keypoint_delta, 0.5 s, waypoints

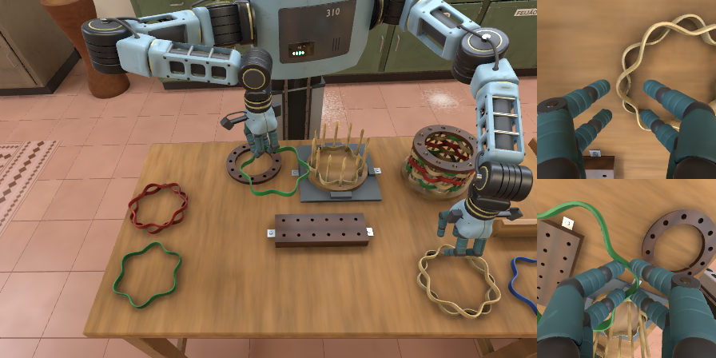R -45 561 578, -1 100 -1, -43 0 90, 3, tips 18 -9 130, 19 10 130, -19 11 130, -19 -9 130. L 397 678 365, -1 100 0, -1 0 -100, 33, tips 19 25 131, 19 -24 131, -19 -24 131, -19 24 131. Base. Camera 742, -4 76 65, 100 5 0

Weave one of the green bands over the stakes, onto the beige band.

R655511607507500514495500492t502514493i499477487m499478488r499522488 L502502501500501495500501504t500500500m500500500r500500500 B500500500
